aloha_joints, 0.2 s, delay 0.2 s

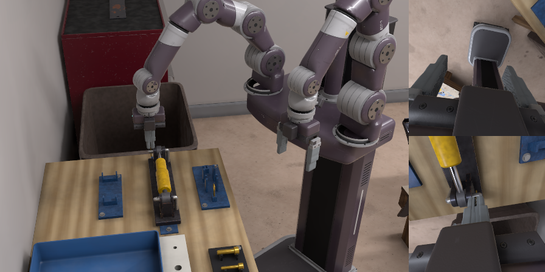R joints 11 28 24 91 -5 37 -66, 459 -278 82, -3 -5 -100, 86 -50 0, 2. L joints -7 -2 4 142 0 37 7, 282 163 191, 0 0 -100, 0 -100 0, 94. Torso joints 712. Camera 1202 918 997, -53 -66 -54, -78 63 0
[-0.115, -0.039, 0.064, 2.479, -0.001, 0.639, 0.116, 1.00, 0.190, 0.493, 0.425, 1.591, -0.093, 0.649, -1.157, 0.02, 0.712]

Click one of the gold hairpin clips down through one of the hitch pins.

[-0.116, -0.038, 0.065, 2.479, -0.001, 0.637, 0.116, 1.00, 0.189, 0.505, 0.428, 1.584, -0.094, 0.642, -1.156, 0.00, 0.713]
